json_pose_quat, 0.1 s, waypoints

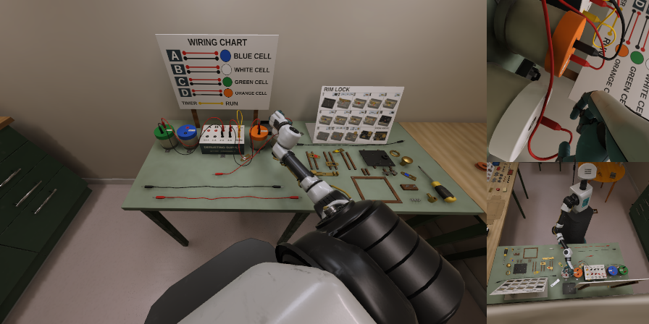R 539 -593 155, 36 -89 -27, 93 37 0, 23, tips 16 21 107, 17 74 107, 7 44 70, -10 40 64, -22 40 56. Base. Head -32 50. Camera 60 -47 657, 54 -34 -77, -54 -84 0
{"arm": {"position": [0.539, -0.593, 0.155], "rotation": [0.500, 0.446, 0.661, -0.337], "gripper": 0.023, "thumb": [0.016, 0.021, 0.107], "index": [0.017, 0.074, 0.107], "middle": [0.007, 0.044, 0.070], "ring": [-0.010, 0.040, 0.064], "little": [-0.022, 0.040, 0.056]}, "base": [0.000, 0.000, 0.000], "head": [-0.565, 0.871]}

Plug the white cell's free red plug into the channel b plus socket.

{"arm": {"position": [0.534, -0.582, 0.160], "rotation": [0.500, 0.448, 0.661, -0.335], "gripper": 0.026, "thumb": [0.016, 0.018, 0.107], "index": [0.016, 0.076, 0.108], "middle": [0.006, 0.044, 0.075], "ring": [-0.010, 0.040, 0.066], "little": [-0.021, 0.040, 0.058]}, "head": [-0.578, 0.871]}
